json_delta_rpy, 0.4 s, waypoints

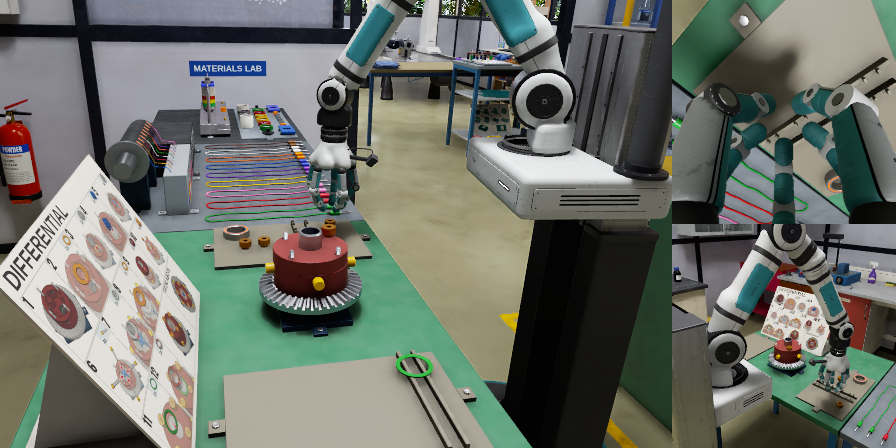R 474 -122 82, 3 3 -100, 100 9 3, 34, tips 0 -25 146, 24 -8 146, 15 20 147, -15 20 146, -24 -7 146. Base. Camera 565 1079 513, -8 -92 -37, -100 8 2

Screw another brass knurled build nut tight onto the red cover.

{"arm": {"position": {"x": -4.0, "y": -45.4, "z": -29.4}, "rotation": {"roll": -1.3, "pitch": 1.5, "yaw": 15.0}, "thumb": {"thumb_x": 0.0, "thumb_y": 0.6, "thumb_z": -0.4}, "index": {"index_x": 0.4, "index_y": -0.2, "index_z": 0.4}, "middle": {"middle_x": 0.5, "middle_y": -0.3, "middle_z": -0.3}, "ring": {"ring_x": 0.3, "ring_y": 0.1, "ring_z": 0.2}, "little": {"little_x": 0.1, "little_y": -0.1, "little_z": -0.2}}, "base": {"forward": -0.1, "left": 0.2, "turn_left": 0.0}}
